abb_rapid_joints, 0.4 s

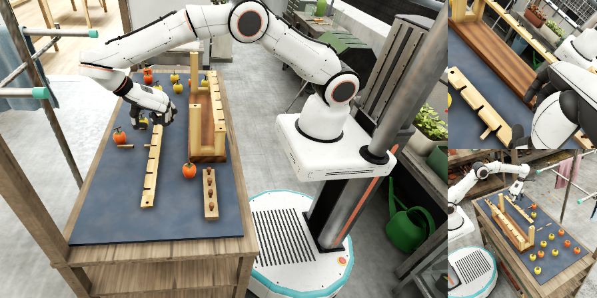R joints 1 53 60 -58 128 121, 640 -80 926, 1 -6 -100, -97 -26 1, 31, tips 23 31 157, 23 103 159, 9 62 106, -14 57 94, -30 55 84. Torso joints 541. Base. Camera 536 713 1484, -14 -75 -64, -99 14 6
MoveAbsJ [0.7,53.1,60.2,-58.2,127.7,121.0], vmax, fine, tool0;
g_MoveTo 30.6;
Set_thumb [22.9,30.5,157.4];
Set_index [22.6,102.9,159.0];
Set_middle [8.9,61.9,105.5];
Set_ring [-14.1,56.6,93.6];
Set_little [-30.2,55.2,84.3];
Set_torso [541.3];
Set_base [0.0,0.0,0.0];

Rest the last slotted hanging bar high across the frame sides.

MoveAbsJ [1.3,62.1,51.3,-49.6,129.3,133.1], vmax, fine, tool0;
g_MoveTo 30.4;
Set_thumb [22.2,29.8,157.7];
Set_index [23.2,102.4,158.9];
Set_middle [8.9,62.0,104.9];
Set_ring [-14.2,56.6,93.4];
Set_little [-29.8,55.1,84.4];
Set_base [0.0,-0.1,0.0];
